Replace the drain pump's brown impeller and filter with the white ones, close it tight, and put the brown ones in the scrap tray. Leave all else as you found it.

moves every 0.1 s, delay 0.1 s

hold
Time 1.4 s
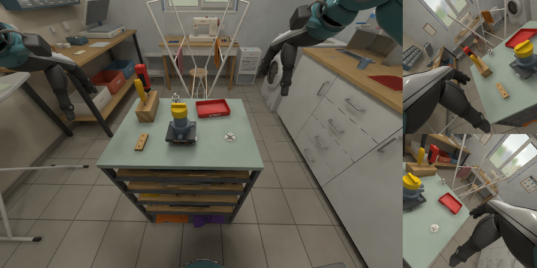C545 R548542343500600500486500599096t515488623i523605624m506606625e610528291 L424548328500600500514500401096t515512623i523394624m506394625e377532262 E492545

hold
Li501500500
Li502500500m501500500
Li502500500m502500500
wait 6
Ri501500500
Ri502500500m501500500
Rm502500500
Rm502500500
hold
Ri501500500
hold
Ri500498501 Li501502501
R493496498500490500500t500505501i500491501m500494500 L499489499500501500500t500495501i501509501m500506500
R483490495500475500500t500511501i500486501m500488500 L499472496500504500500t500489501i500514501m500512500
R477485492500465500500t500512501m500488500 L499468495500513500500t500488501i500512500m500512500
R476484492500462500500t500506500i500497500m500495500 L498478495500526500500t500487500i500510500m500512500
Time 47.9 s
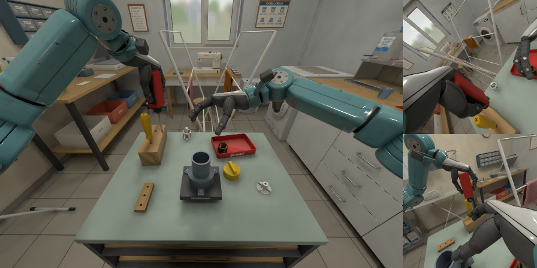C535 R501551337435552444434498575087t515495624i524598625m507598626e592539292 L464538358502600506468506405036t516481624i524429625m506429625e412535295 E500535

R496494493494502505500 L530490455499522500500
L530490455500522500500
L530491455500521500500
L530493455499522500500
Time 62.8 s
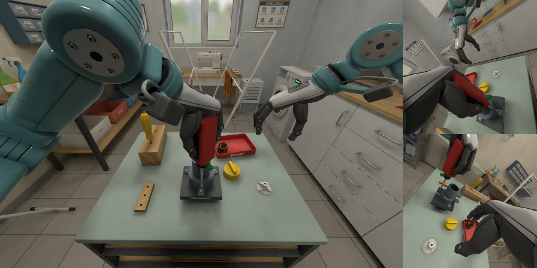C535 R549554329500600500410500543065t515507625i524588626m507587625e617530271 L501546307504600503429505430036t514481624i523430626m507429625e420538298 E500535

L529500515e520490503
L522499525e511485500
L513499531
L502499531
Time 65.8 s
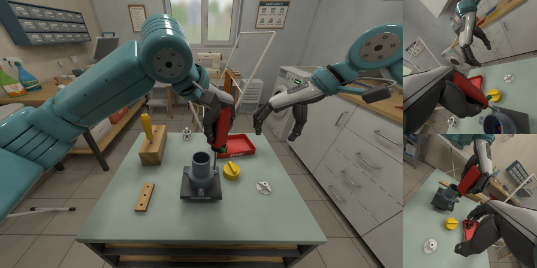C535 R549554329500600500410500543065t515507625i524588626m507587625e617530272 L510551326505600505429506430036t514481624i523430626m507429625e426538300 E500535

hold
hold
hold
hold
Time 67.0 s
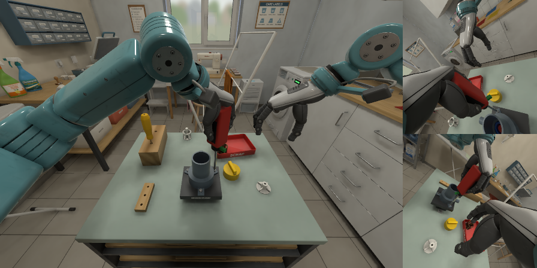C535 R549554329500600500410500543065t515507625i524588626m507587625e617530272 L510551326505600505429507430036t514481624i523430625m507429625e426538300 E500535

hold
hold
L499514501
L499510501
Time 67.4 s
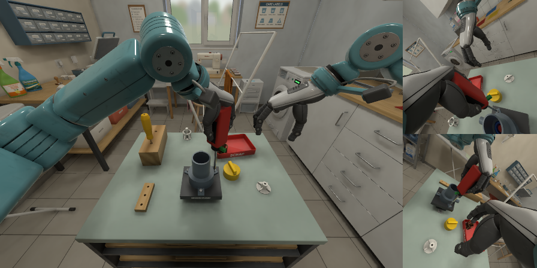C535 R549554329500600500410500543065t515507625i524588626m507587625e617530272 L510551326505600505429507430036t514481624i523430625m507429625e426538300 E500535

L499504501
L500498501
L500493501
L500490500
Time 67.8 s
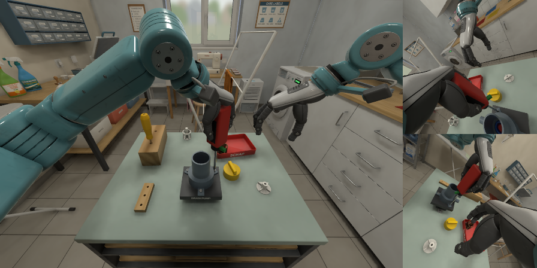C535 R549554329500600500410500543065t515507625i524588626m507587625e617530271 L510550325504600504429505430036t514481624i523430626m507429625e426537299 E500535

L500486500
L498472502
L494457506500499500500
L484456514500495500500
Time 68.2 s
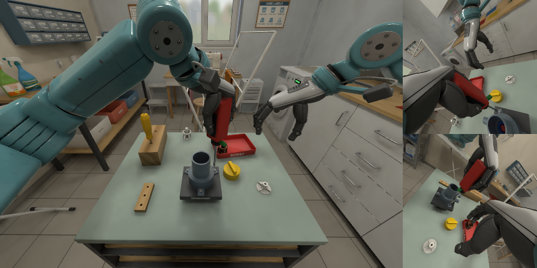C535 R549554329500600500410500543065t515507625i524588626m507587625e617530271 L510543326504600504429505430036t514481624i523430626m507429625e428533299 E500535

L475465523500490500500
L466481531500486500500
L462496534500483500500e481496495
L461506536500482500500e481500496
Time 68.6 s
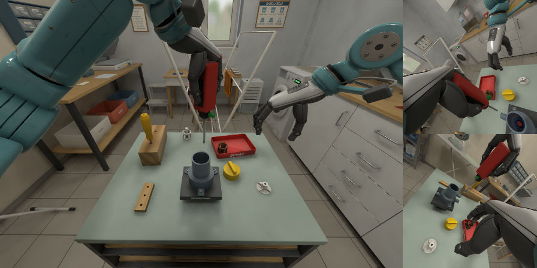C535 R549554329500600500410500543065t515507625i524588626m507587625e617530271 L500529335503600504438505422036t514481624i523430626m507429625e427524297 E500535

L461509536501483500500
L461511535501485500500
L461512535500485500500
L462512535500484500500
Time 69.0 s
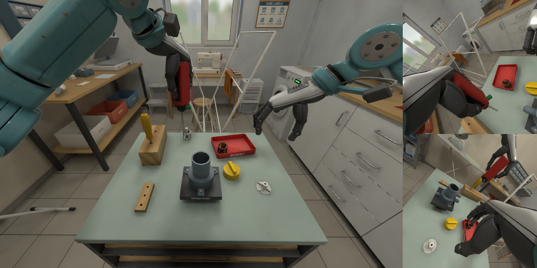C535 R549554329500600500410500543065t515507625i524588626m507587625e617530271 L483532350503600505459505409036t514481624i523430626m507429625e419525296 E500535

L462511535500484501500
L462511535501484501500
L462511535501484500500
L462511535501485500500
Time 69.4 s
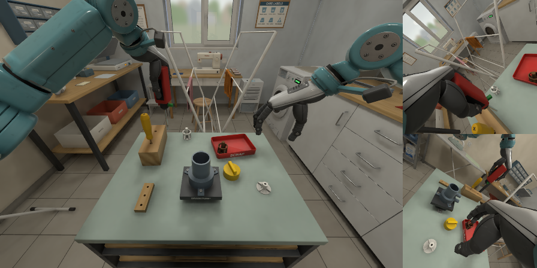C535 R549554329500600500410500543065t515507625i524588626m507587625e617530271 L467537365501600505482505402036t514481624i523430626m507429625e417527296 E500535

L464512533500485500500
L472519526500488501500
L481524517501492501500t502474493i500513497
L491517508
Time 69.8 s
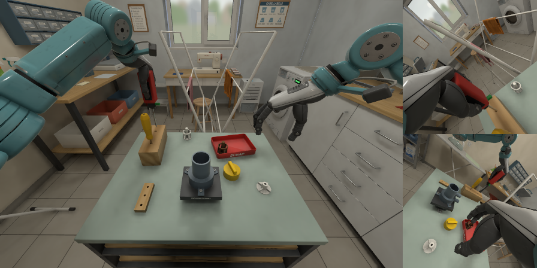C535 R549554329500600500410500543065t515507625i524588626m507587625e617530271 L452544379500600505503505400036t514481624i523430626m507429625e418529296 E500535

L497506503
L501499500
L502499499500500500500
hold
